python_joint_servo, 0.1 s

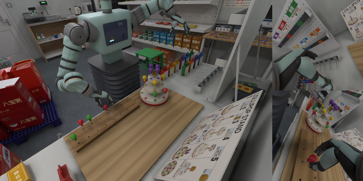R joints -3 32 17 123 104 -114 -7, 333 -318 104, 1 0 -100, 55 83 1, 32, tips 13 17 105, 18 62 105, 4 61 106. L joints 111 74 -84 130 117 -115 147, 420 201 357, 0 0 -100, -87 -50 0, 81, tips 13 10 103, 18 -89 104, 3 -90 105. Torso joints 296. Base. Camera 838 -525 577, -60 52 -61, 69 72 -7
right.servo_j([-0.056, 0.565, 0.296, 2.146, 1.819, -1.983, -0.115])
right.gripper.move(0.032)
right.move_thumb(0.013, 0.017, 0.105)
right.move_index(0.018, 0.062, 0.105)
right.move_middle(0.004, 0.061, 0.106)
left.servo_j([1.934, 1.284, -1.465, 2.270, 2.045, -2.010, 2.557])
left.gripper.move(0.081)
left.move_thumb(0.013, 0.010, 0.103)
left.move_index(0.018, -0.089, 0.104)
left.move_middle(0.003, -0.090, 0.105)
torso.move(0.296)
base.move(0.000, 0.000, 0.000)

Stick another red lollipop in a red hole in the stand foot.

right.servo_j([-0.065, 0.541, 0.292, 2.135, 1.792, -1.973, -0.147])
right.gripper.move(0.023)
right.move_thumb(0.013, 0.022, 0.105)
right.move_index(0.018, 0.058, 0.105)
right.move_middle(0.004, 0.055, 0.106)
